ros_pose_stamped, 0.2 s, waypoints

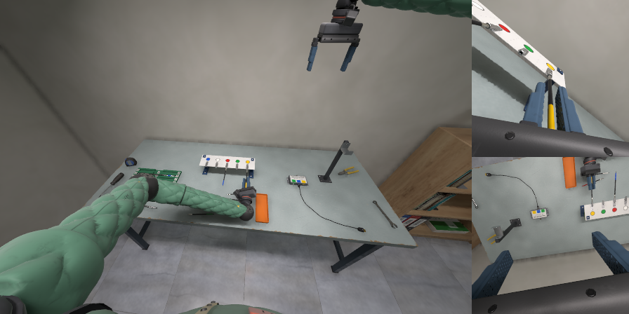R 800 -297 742, 0 0 -100, 0 100 0, 110. L 782 -35 121, 100 -2 7, -5 -89 46, 16. Camera 150 1 880, 74 3 -67, 4 -100 0
right_pose: {position: {x: 0.7998, y: -0.2973, z: 0.7416}, orientation: {x: 0.000, y: -1.000, z: 0.000, w: 0.001}}
right_gripper: {position: 0.1100}
left_pose: {position: {x: 0.7824, y: -0.0350, z: 0.1208}, orientation: {x: 0.664, y: 0.156, z: 0.709, w: 0.181}}
left_gripper: {position: 0.0163}

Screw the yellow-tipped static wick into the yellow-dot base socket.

right_pose: {position: {x: 0.7998, y: -0.2978, z: 0.7414}, orientation: {x: 0.000, y: -1.000, z: 0.000, w: 0.001}}
left_pose: {position: {x: 0.7818, y: -0.0350, z: 0.1201}, orientation: {x: 0.604, y: 0.336, z: 0.636, w: 0.343}}
